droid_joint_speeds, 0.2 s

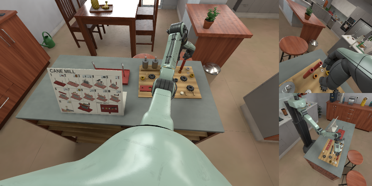R joints 6 56 62 -29 -93 45, 834 -162 162, 0 1 -100, 51 -86 -1, 33, tips 19 30 148, 30 82 150, 8 82 150, -14 48 79. Torso joints 608. Base. Head 11 56. Camera 100 13 716, 55 11 -83, 19 -98 0

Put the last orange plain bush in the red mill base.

[0.04, 0.15, -0.84, -0.24, 0.30, 0.82, 0.71, 0.000, 0.000, 0.000, 0.000, 0.000, 0.000, 0.000, 0.000, 0.000, 0.000, 0.000, 0.000, 0.000, 0.000, 0.000, 0.00, 0.00, 0.00]
